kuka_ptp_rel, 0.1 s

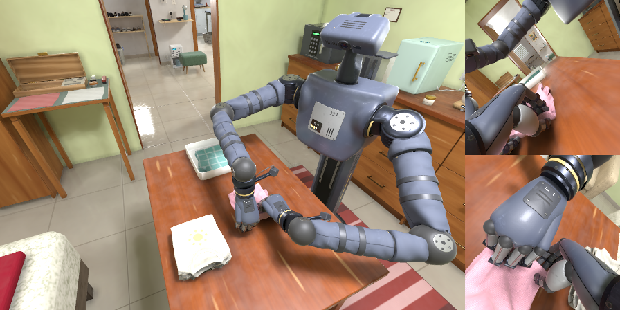R joints 82 13 -92 83 83 -75 -1, 508 13 23, -14 -41 -90, 30 85 -44, 16, tips 15 30 124, 21 62 125, 4 59 125, -12 64 121, -28 60 109. L joints 51 42 -65 98 121 -64 -75, 415 47 23, -14 -41 -90, 30 85 -43, 12, tips 15 -31 125, 21 -57 126, 4 -58 126, -13 -57 122, -28 -61 109. Torso joints 571. Base. Camera 858 382 679, -49 -63 -60, -79 62 0

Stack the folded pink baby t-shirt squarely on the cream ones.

R: PTP_REL {A1 -0.09, A2 0.14, A3 -0.04, A4 0.15, A5 -0.08, A6 0.07, A7 0.02}
R: GRIP(7.8)
R: SET_thumb({thumb_x 0.0, thumb_y 1.6, thumb_z 0.1})
R: SET_index({index_x 0.0, index_y -1.6, index_z 0.1})
R: SET_middle({middle_x 0.0, middle_y -1.2, middle_z 0.0})
R: SET_ring({ring_x 0.0, ring_y -1.2, ring_z 0.0})
R: SET_little({little_x 0.4, little_y -1.6, little_z 0.0})
L: PTP_REL {A1 -0.03, A2 -0.19, A3 -0.08, A4 0.00, A5 -0.16, A6 0.15, A7 0.12}
L: GRIP(0.0)
L: SET_thumb({thumb_x 0.0, thumb_y -1.4, thumb_z 0.1})
L: SET_index({index_x 0.1, index_y 2.1, index_z 0.1})
L: SET_middle({middle_x 0.0, middle_y 1.5, middle_z 0.1})
L: SET_ring({ring_x 0.0, ring_y 1.8, ring_z -0.4})
L: SET_little({little_x 0.0, little_y 1.3, little_z 0.0})
